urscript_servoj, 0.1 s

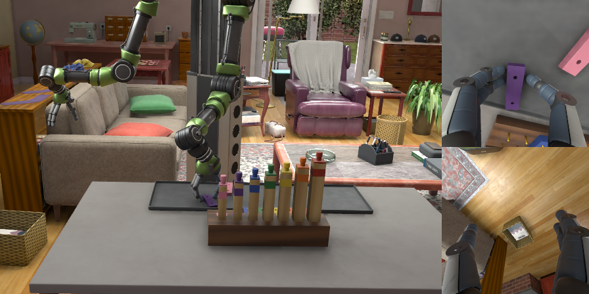R joints 55 12 78 -35 -112 -62, 274 -599 114, 0 0 -100, 100 0 0, 126, tips 0 -75 146, 12 74 147, -12 74 147. L joints 9 9 67 -30 -103 -49, 442 332 22, 0 0 -100, -76 65 0, 37, tips 0 27 145, 12 -26 146, -12 -26 147. Torso joints 786. Base. Camera 1790 1198 722, -81 -49 -31, -53 85 3
servoj([0.9622, 0.2181, 1.3690, -0.6064, -1.9610, -1.0908]) # right
rq_move(0) # right
set_thumb([0.000, -0.075, 0.146]) # right
set_index([0.012, 0.074, 0.147]) # right
set_middle([-0.012, 0.074, 0.147]) # right
servoj([0.1568, 0.1577, 1.1736, -0.5276, -1.7960, -0.8629]) # left
rq_move(181) # left
set_thumb([0.000, 0.027, 0.145]) # left
set_index([0.012, -0.026, 0.146]) # left
set_middle([-0.012, -0.026, 0.147]) # left
set_torso([0.786])
set_base([0.000, 0.000, 0.0000])

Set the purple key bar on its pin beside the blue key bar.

rq_move(193) # left
set_thumb([0.000, 0.023, 0.145]) # left
set_index([0.012, -0.022, 0.146]) # left
set_middle([-0.012, -0.021, 0.147]) # left
set_base([0.000, 0.000, -0.0002])
